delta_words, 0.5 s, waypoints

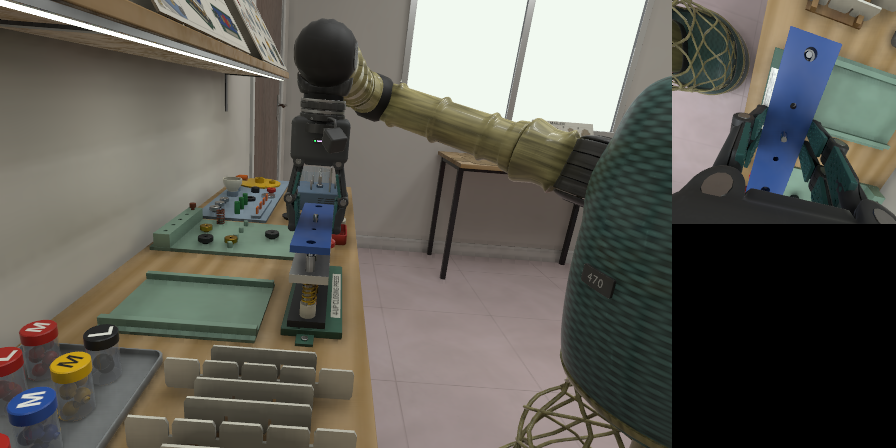R -18 177 590, 0 100 0, -100 0 2, 52. Base. Camera 315, 2 30 95, 100 -7 0

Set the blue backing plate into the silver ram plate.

R down 11 close 10 B500500500
